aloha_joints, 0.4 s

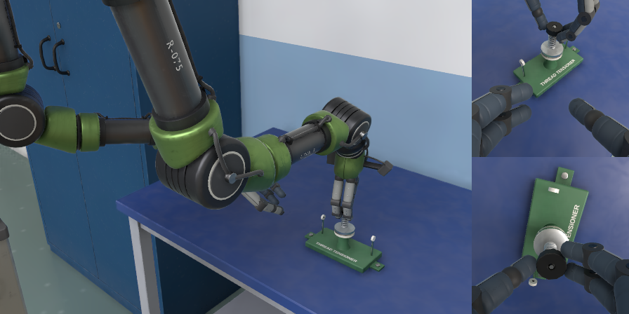R joints -5 11 79 16 -52 155, 592 -154 110, 0 0 -100, -91 -41 0, 22, tips 0 -21 144, 12 18 146, -12 19 146. L joints -19 -6 87 63 -66 28, 479 -57 130, 60 -51 -62, -65 -76 0, 34, tips 0 26 145, 12 -25 147, -12 -25 147. Torso joints 816. Base. Camera -198 -751 708, 57 69 -44, 76 -65 -3
[-0.340, -0.106, 1.514, 1.103, -1.157, 0.497, 0.27, 0.000, 0.026, 0.145, 0.012, -0.025, 0.147, -0.012, -0.025, 0.147, -0.083, 0.183, 1.375, 0.284, -0.907, 2.698, 0.18, 0.000, -0.021, 0.144, 0.012, 0.018, 0.146, -0.012, 0.019, 0.146, 0.816, 0.000, 0.000, 0.000]

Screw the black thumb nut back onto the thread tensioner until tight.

[-0.340, -0.107, 1.515, 1.103, -1.157, 0.497, 0.27, 0.000, 0.026, 0.145, 0.012, -0.025, 0.147, -0.012, -0.025, 0.147, 0.002, 0.320, 1.186, 0.694, -1.379, 1.689, 0.20, 0.000, -0.022, 0.144, 0.012, 0.020, 0.146, -0.012, 0.021, 0.146, 0.816, 0.000, 0.000, 0.000]
